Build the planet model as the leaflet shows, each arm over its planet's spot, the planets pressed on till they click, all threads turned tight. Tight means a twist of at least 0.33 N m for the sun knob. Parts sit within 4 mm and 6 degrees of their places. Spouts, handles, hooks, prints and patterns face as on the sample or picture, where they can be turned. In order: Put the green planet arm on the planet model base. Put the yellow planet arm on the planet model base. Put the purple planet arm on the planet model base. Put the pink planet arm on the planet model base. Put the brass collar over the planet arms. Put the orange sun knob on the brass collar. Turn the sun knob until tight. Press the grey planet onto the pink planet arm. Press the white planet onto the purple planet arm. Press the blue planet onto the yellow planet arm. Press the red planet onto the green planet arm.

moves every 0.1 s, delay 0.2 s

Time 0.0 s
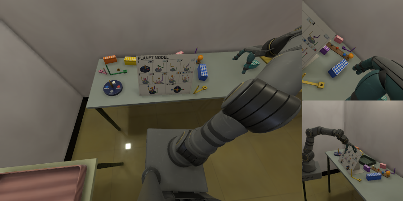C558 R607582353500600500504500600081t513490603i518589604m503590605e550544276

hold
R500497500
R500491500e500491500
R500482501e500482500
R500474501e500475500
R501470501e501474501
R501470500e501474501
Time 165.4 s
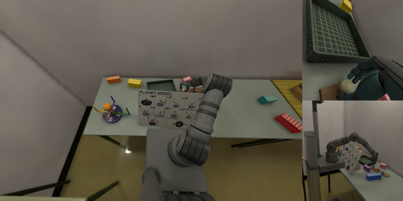C558 R571677387500600500428500570031t513518605i518561606m503561605e565580317

Rm500495500
Rt500500499i500499499m500495500
Rt500503499i500496499m500499500
R500499500t501509498i499493498m500499499
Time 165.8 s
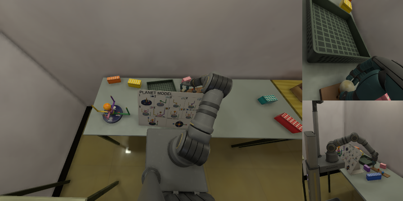C558 R571677387500600500428500570023t513520605i518555606m503556605e565580317

R500496500t501514497i499490498m500498499
R500491500t501513498i499492498
R497482500m500497499
R491472501i500491497
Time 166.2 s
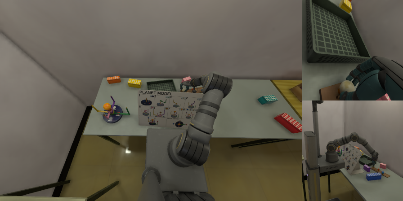C558 R570677387500600500428500570021t513521604i518554606m503555605e565580317

R479463501t501512497
R466457501
R454458500i499491497
R447461500t502514496i499490497m501496498
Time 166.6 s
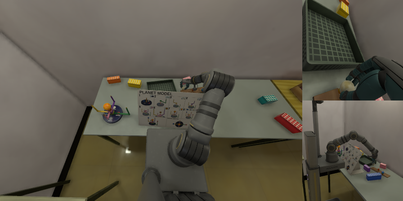C558 R568668387500600500428500570020t512521605i518553606m503555605e562574315

R442466498t502515496i499489497
R439469497
R437472495
R437475494
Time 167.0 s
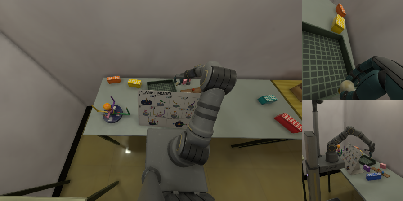C558 R550654387500600500428500570020t512521605i519553606m504555605e553563309

R436478492
R436480491
R436481490
R436483488
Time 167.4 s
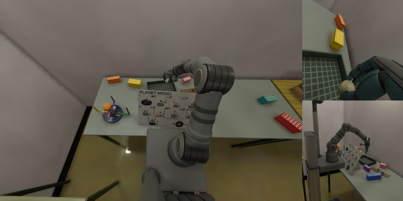C558 R527645386500600500428500570020t512521605i519553606m504555605e543556304

R435485486
R435487485500499501500
R435488484
R435490483
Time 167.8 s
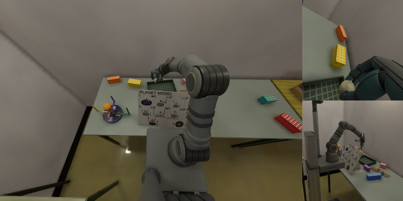C558 R504639382500600500428500570020t512521605i519553606m504555605e535552299

R435491482e471500490
R435493481
R436495479
R436496478
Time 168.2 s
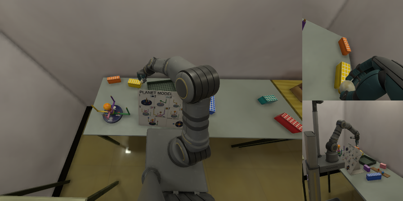C558 R480635376500600500428500569020t512521605i519553606m504555605e527552296

R437499477t503515496
R437500476
R438504475
R439506474
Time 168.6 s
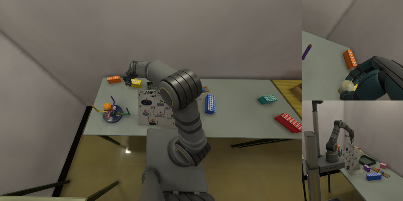C558 R457634369500600500428500569020t512521605i519553606m504555605e516553293

R444512475
R451515477
R466515483
R480512490
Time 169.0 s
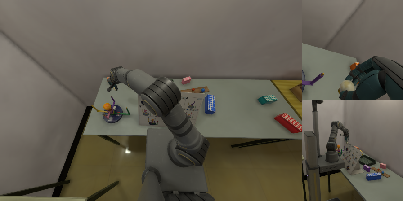C558 R435636360500600500428500569020t513521605i519553606m504555605e504558290

R492507496
hold
hold
hold
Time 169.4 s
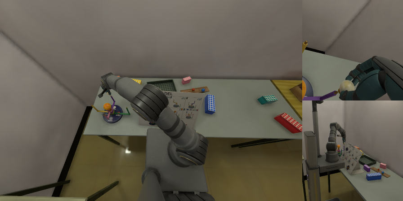C558 R425641355500600500428500569020t513521605i519553606m504555605e497563289

hold
hold
R502500501
hold
R502499501
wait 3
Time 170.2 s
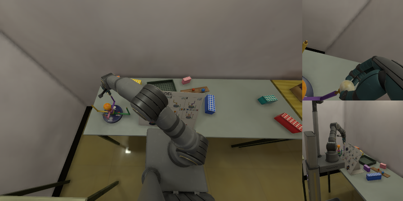C558 R425641356499600500428499569020t513521605i519553606m504555605e497563289

hold
R502502501498501501500
R502504502497501502500
R502505502497501502500
R501505501498500501500
R501506501
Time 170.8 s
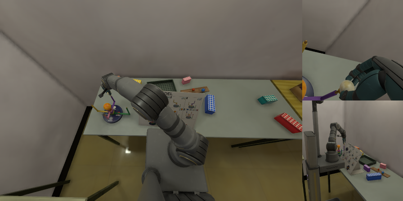C558 R426642356498600498428500570020t513521605i519553606m504555605e498563290

R501506500
R501506500
R501505500
R501505501
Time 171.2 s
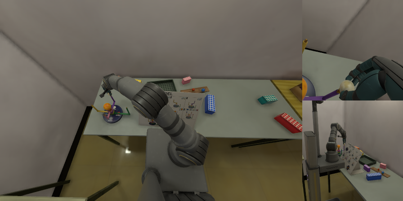C558 R426644356498600497428501570020t513521605i519553606m504555605e498564291

R501505501
hold
R501502500
hold
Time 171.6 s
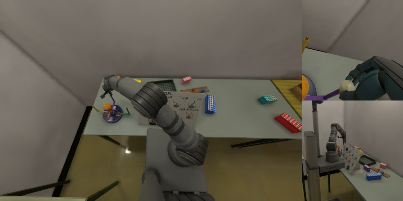C558 R426646356498600497428501570020t513521605i519553606m504555605e497565292

hold
hold
R501502500t503525491i498482493m500494498
R501504500t505536483i498474488m500489496
R502506500t505539480i498472486m500488495
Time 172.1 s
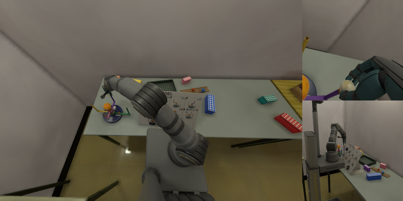C558 R425647356498600497428500570020t513521605i519553606m504555605e497565292

R502507500t505539479i498471485m500487495
R502509500
R502510500t505538480
R502510500
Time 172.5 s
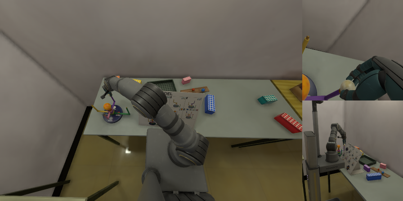C558 R425647356497600497428500570018t514523604i518553606m503554605e497565292

hold
hold
R502506501t502521493i499485495m501493498
R502503500t499500500i500499500m500499500
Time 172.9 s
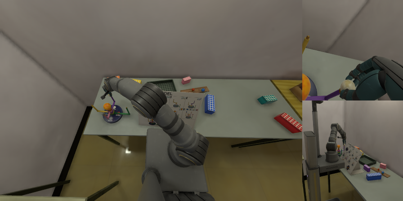C558 R425647356497600497428499570018t514523604i519553606m502554605e497565292

R501501500t500499500i500501500m500501500
R501498499t500499500i499502500m500502500
R501497499t500499500i500502500m500502500
R501496500t500498500i500502500m500503500
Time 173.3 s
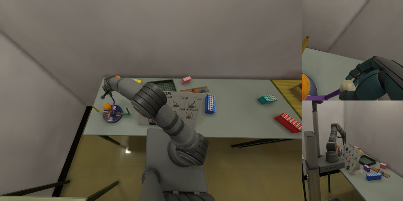C558 R425647356497600497428500570022t514520605i519555606m502555605e497565292

R501494500t500493500i500509499m500509500
R502490501t499491500i499512499m501513500
R507483503500501500500t499493500i499509499m501509500
R515477506500502500500m501503500
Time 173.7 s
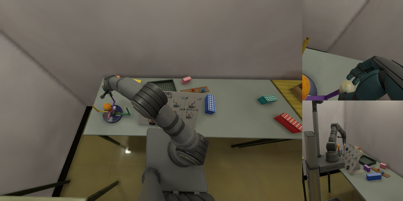C558 R426646356498600497428501570032t514517605i519560606m502561605e498564291

R530475512500503500500t500499500
R545477517500504500500
R556483522500506500500
R562489523500506500500
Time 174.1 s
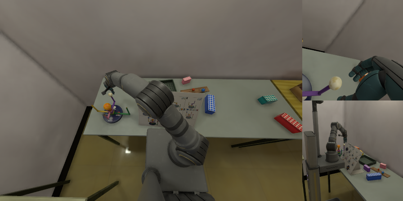C558 R432638358498600497430500571043t513511605i518567605m503567605e501560290

R564494523500506500500
R565496522500506499500
R566499522500506499500
R567501521500506499500e524491501
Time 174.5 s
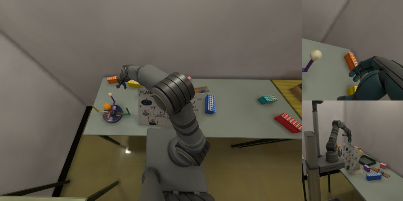C558 R454635366497600497435500576043t513511605i518567605m503567605e512554291

R567502520500506500500
R567503519500506500500
R567504518500506499500
R567506517500507499500
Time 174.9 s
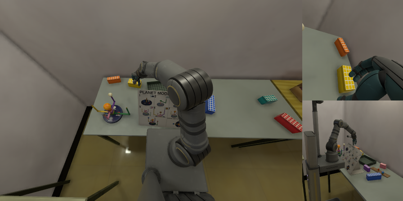C558 R477635373497600498441500581043t513511605i518567605m503567605e522550291

R567507516500506499500
R567507515500506500500
R567508514501506500500
R567509513501506500500
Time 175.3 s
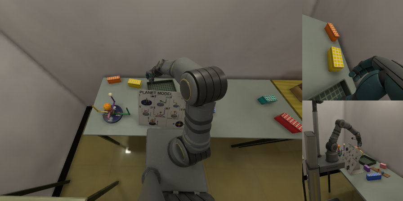C558 R501637379498600498448500585043t513511605i518567605m503567605e530549293

R567509512500506499500
R568510512500506499500
R567511511500507499500
R567512510500507500500e517510513
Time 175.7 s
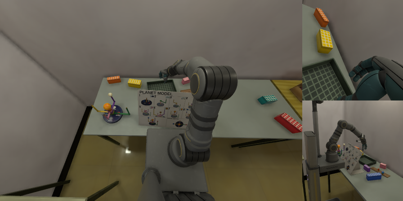C558 R525640383498600499454500589043t513511605i518567605m503567605e538550296

R567512509500506500500
R567513508500506499500
R567514507501506499500
R567515506501506499500
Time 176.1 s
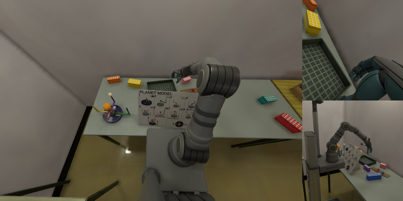C558 R549644386498600499461500592043t513511605i518567605m503567605e544553300

R567515504500506499500
R567516503500506499500
R566517502500507500500
R566519502501507500500
